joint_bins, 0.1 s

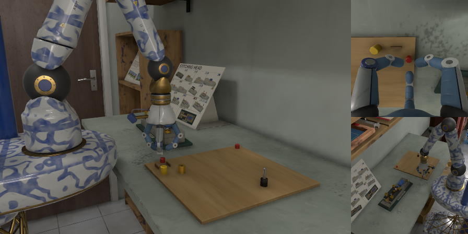R joints 9 17 1 139 -2 24 -66, 352 -40 44, -1 0 -100, 49 87 -1, 27, tips 0 -21 132, 19 11 132, -19 11 132. Torso joints 587. Base. Camera 39 -784 351, 42 87 -24, 90 -44 -1

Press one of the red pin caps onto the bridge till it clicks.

128 132 128 128 128 124 128 48 128 128 128 128 128 128 128 128 128 128 128 128 128
